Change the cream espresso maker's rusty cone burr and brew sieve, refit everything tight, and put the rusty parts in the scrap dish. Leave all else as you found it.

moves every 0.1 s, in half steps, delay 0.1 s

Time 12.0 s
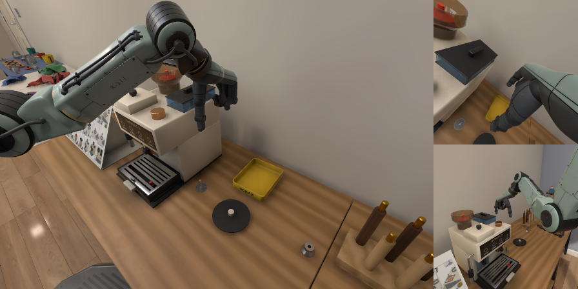C537 R497571382502600502559497581072t519493649i519616650m508552589r487548579e404547335

R456446584
R452452583501502502500i500502500
R448454584t500501500
R442458583
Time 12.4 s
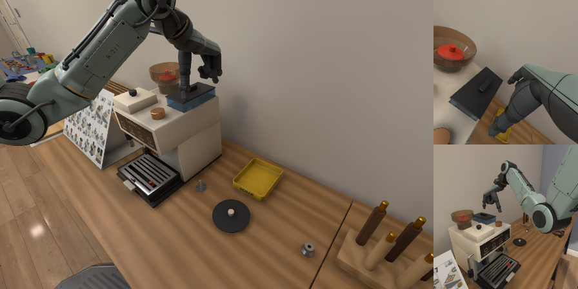C537 R487559401502600501560498580082t520487648i520624649m508552589r487548579e404546343

R438462581
R432468581500502503500
R430472578
R430478572500500500500
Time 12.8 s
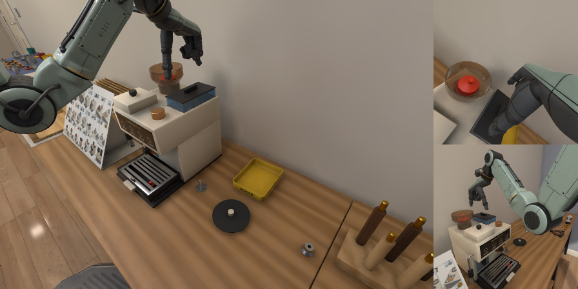C537 R475551417502600502561498580080t520488648i520622649m508552589r487548579e401545351

R434484561
R447492545
R464500528
R482504513
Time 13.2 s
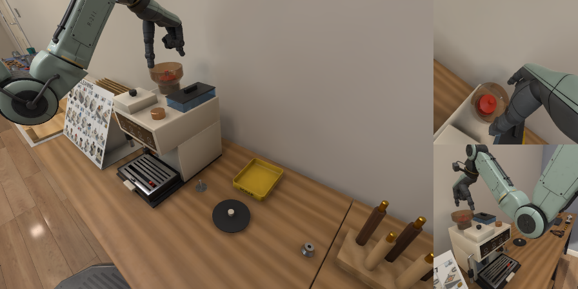C537 R459547433502600501561498579080t520489648i520622649m508552589r487548579e397545358

R495502504
hold
hold
R500520500t500501501i500501500
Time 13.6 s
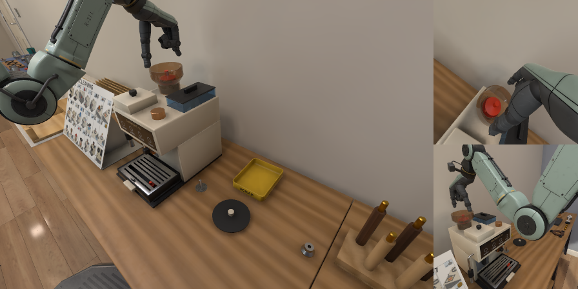C537 R456547434501600501561498579080t520489648i520622649m508552589r487548579e396545358

R500540500t500498500i500503499
R499544498
R500536500
R500520500
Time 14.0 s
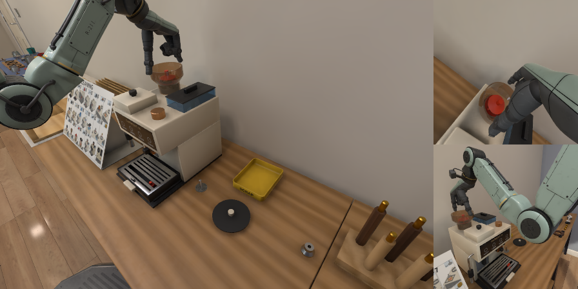C537 R456554434501600501561499579082t520487647i519624649m508552589r487548579e393547355

hold
hold
Rt500501500
hold
hold
